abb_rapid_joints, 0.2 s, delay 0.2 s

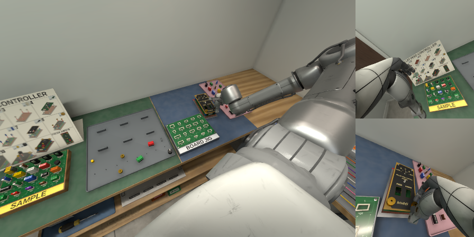R joints -7 102 -44 119 18 -46 119, 424 -615 57, 1 1 -100, 69 -72 0, 5, tips 17 35 122, 19 64 123, 7 48 68, -11 46 60. L joints 52 73 -16 126 73 -100 54, 580 345 417, 0 0 -100, -100 0 0, 104, tips 9 10 133, 25 -112 135, 6 -113 135, -11 -113 131. Torso joints 822. Base. Head -39 48. Camera 115 -50 638, 51 -42 -75, -63 -77 0
T_ROB_R: MoveAbsJ [-6.6,101.5,-44.0,119.1,17.6,-45.6,119.0], vmax, fine, tool0;
T_ROB_R: g_MoveTo 4.6;
T_ROB_R: Set_thumb [17.1,35.1,122.1];
T_ROB_R: Set_index [18.7,63.7,123.2];
T_ROB_R: Set_middle [6.7,48.2,67.7];
T_ROB_R: Set_ring [-10.8,46.2,60.1];
T_ROB_L: MoveAbsJ [52.1,73.3,-16.4,126.2,73.1,-99.6,53.8], vmax, fine, tool0;
T_ROB_L: g_MoveTo 103.7;
T_ROB_L: Set_thumb [8.8,9.9,133.1];
T_ROB_L: Set_index [24.9,-112.5,134.8];
T_ROB_L: Set_middle [6.5,-112.6,135.3];
T_ROB_L: Set_ring [-11.4,-113.3,131.3];
Set_torso [821.6];
Set_base [0.0,0.0,0.0];
Set_head [-39.3,48.3];

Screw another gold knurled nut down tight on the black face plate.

T_ROB_R: MoveAbsJ [-4.1,99.3,-43.5,120.9,22.9,-55.0,120.8], vmax, fine, tool0;
T_ROB_R: g_MoveTo 0.0;
T_ROB_R: Set_thumb [21.2,54.5,115.1];
T_ROB_R: Set_index [21.6,50.1,116.4];
T_ROB_R: Set_middle [6.7,48.3,67.6];
T_ROB_R: Set_ring [-10.7,45.4,60.8];
T_ROB_L: MoveAbsJ [52.0,73.5,-16.2,126.4,73.3,-99.6,53.9], vmax, fine, tool0;
Set_base [-0.1,0.0,0.0];
Set_head [-39.2,48.3];
